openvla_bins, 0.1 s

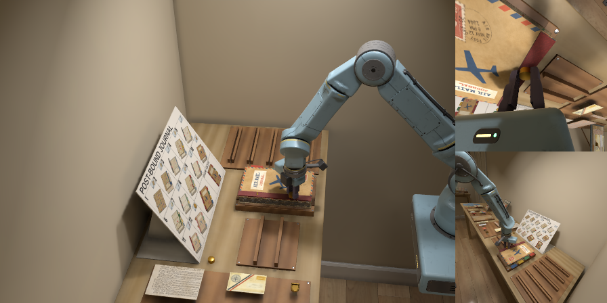R 206 131 1741, 6 80 60, 53 49 -69, 18. Base. Camera 1240, -5 -79 -61

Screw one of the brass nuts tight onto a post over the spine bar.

126 128 128 130 164 155 0 128 128 128
